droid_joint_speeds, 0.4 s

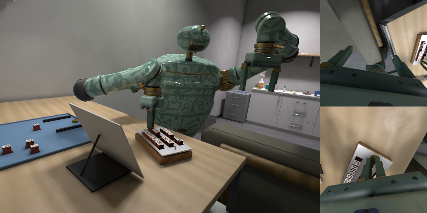R joints 90 55 -59 133 -140 139 141, 420 -227 57, 0 0 -100, -88 48 0, 11. L joints 143 32 -97 93 164 -124 106, 512 142 232, 0 0 -100, 0 -100 0, 110. Torso joints 163. Base. Camera 1079 -330 301, -95 20 -24, 19 98 6

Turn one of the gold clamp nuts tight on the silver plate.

[-0.17, -0.07, 0.20, -0.01, -0.25, 0.27, 1.12, 0.89, 0.00, 0.00, 0.00, -0.01, 0.00, 0.00, 0.00, 0.00, 0.000, 0.000, 0.000, 0.000]
